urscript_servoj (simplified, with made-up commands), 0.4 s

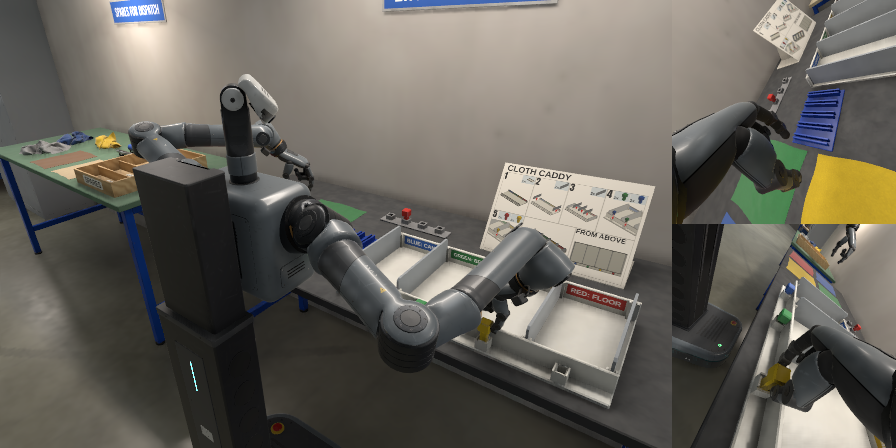R joints -43 65 47 111 116 -95 -81, 285 -503 79, 1 1 -100, 23 97 1, 12, tips 17 26 123, 25 63 125, 6 45 64, -14 43 57. L joints 30 107 -21 133 110 -48 -2, 480 240 204, 1 0 -100, -71 71 0, 31, tips 17 -14 123, 26 -79 125, 6 -44 75, -13 -40 67. Torso joints 602. Base. Camera -557 -752 728, 70 57 -43, 61 -79 -4
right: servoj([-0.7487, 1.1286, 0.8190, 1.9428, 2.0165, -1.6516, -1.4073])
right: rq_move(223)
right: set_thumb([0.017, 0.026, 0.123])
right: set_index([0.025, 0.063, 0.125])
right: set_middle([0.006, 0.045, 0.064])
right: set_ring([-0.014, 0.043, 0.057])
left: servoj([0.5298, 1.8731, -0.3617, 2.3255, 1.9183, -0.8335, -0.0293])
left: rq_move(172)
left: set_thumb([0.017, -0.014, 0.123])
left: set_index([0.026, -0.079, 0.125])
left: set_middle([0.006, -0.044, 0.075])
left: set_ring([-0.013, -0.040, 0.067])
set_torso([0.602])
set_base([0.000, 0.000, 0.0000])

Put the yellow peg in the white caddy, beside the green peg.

right: servoj([-0.7429, 1.1213, 0.7900, 1.9374, 1.9991, -1.6365, -1.4235])
right: rq_move(255)
right: set_thumb([0.021, 0.045, 0.118])
right: set_index([0.023, 0.045, 0.118])
right: set_middle([0.006, 0.044, 0.064])
right: set_ring([-0.013, 0.043, 0.057])
left: rq_move(173)
left: set_ring([-0.013, -0.040, 0.066])
